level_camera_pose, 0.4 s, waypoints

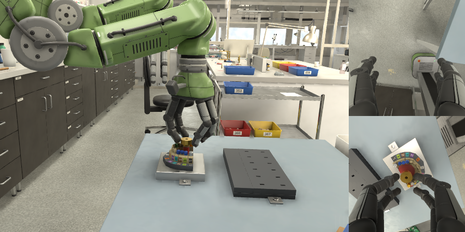R 41 224 726, 0 100 0, -85 0 53, 29, tips 19 -23 147, 18 23 146, -18 22 147, -18 -22 146. L -53 141 1153, 0 100 0, 8 0 -100, 126, tips 18 74 147, 18 -74 147, -18 -74 147, -18 74 147. Base. Camera 298, 1 24 97, 100 -2 0
R510556431500600500415500553029t500500500i500500500m500500500r500500500 L487535538500600500508500400126t500500500i500500500m500500500r500500500 B500500500

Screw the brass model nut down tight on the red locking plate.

R506556432500600500409500458029t500499499
